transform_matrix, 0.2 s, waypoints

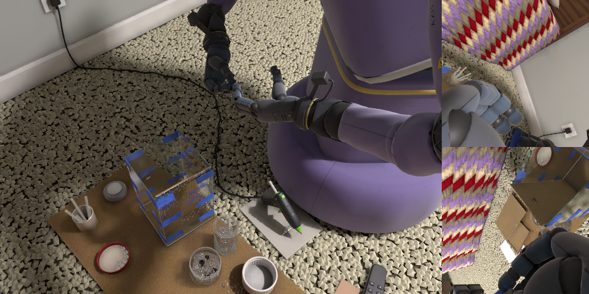R 427 130 437, -50 85 17, 36 38 -85, 0, tips 17 34 106, 26 46 107, 7 46 107. L 378 173 473, 33 -94 1, -87 -30 39, 68, tips 17 8 105, 26 -76 106, 7 -76 106. Camera 457 747 942, -1 -65 -76, -100 2 0
right matrix: 0.786 0.357 -0.504 0.427 0.370 0.381 0.847 0.130 0.495 -0.853 0.168 0.437; gripper: 0.000; thumb: 0.017 0.034 0.106; index: 0.026 0.046 0.107; middle: 0.007 0.046 0.107
left matrix: 0.363 -0.871 0.330 0.378 0.133 -0.302 -0.944 0.173 0.922 0.387 0.006 0.473; gripper: 0.068; thumb: 0.017 0.008 0.105; index: 0.026 -0.076 0.106; middle: 0.007 -0.076 0.106

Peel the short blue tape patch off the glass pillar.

right matrix: 0.786 0.358 -0.504 0.427 0.370 0.381 0.847 0.130 0.495 -0.852 0.168 0.437; thumb: 0.018 0.040 0.103; index: 0.026 0.042 0.105; middle: 0.007 0.044 0.106
left matrix: 0.252 -0.896 0.366 0.382 0.048 -0.366 -0.929 0.173 0.966 0.252 -0.050 0.468; gripper: 0.055; thumb: 0.017 0.000 0.106; index: 0.026 -0.071 0.106; middle: 0.007 -0.071 0.106
